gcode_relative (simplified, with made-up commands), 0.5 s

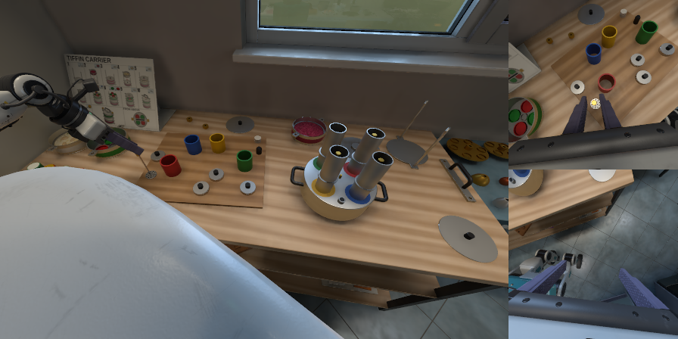R 269 -349 305, 0 0 -100, 0 -100 0, 128. L 277 625 144, 44 -3 -90, -5 -100 1, 30. Base. Head 36 49. Camera 133 46 559, 53 39 -75, 59 -81 0

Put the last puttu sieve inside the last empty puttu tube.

T2 G91 G1 X0.4 Y-0.5 Z-4.0 A0.0 B0.0 C0.0 S0.0
